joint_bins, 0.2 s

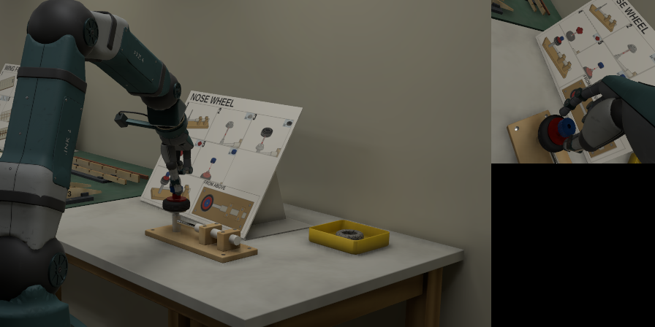R joints -34 14 101 28 0, 522 331 958, 0 0 -100, 83 56 0, 11, tips 1 27 125, 30 63 126, 7 44 72. Torso joints 477. Base. Camera -364 -1057 1314, 60 78 -18, 80 -61 2

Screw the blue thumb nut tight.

128 128 128 128 128 0 134 135 128 123 121 127 128 128 128 128 128 128 128
